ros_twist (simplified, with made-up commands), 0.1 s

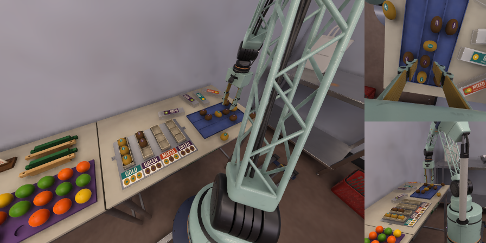R 483 -460 958, 0 2 -100, 100 3 0, 57. Base. Head -30 46. Camera 50 170 1493, 60 -35 -72, -50 -87 0

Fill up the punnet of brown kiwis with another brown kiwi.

twist: {linear: {x: -0.004, y: -0.002, z: -0.001}, angular: {x: -0.01, y: 0.00, z: -0.09}}
gripper: {position: 0.057}
cmd_vel: {linear: {x: 0.000, y: 0.000}, angular: {z: 0.00}}
head: {pan: 0.00, tilt: 0.00}
